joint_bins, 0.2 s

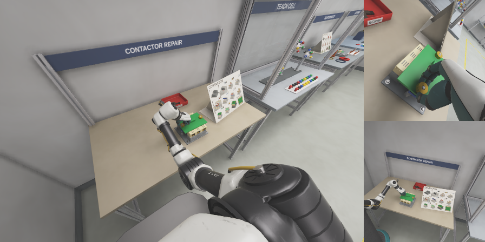R joints 29 0 78 -37 -97 74, 518 -328 115, 1 1 -100, 16 -99 -1, 21, tips 15 30 124, 24 65 125, 6 65 125, -10 42 57, -22 41 51. Torso joints 455. Base. Head -32 46. Camera 61 -44 709, 59 -36 -72, -52 -85 0

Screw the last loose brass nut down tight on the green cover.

138 127 111 124 113 159 16 128 128 128 128 128 128 128 129 128 128 129 127 128 128 128 128 128 128 128 128 128
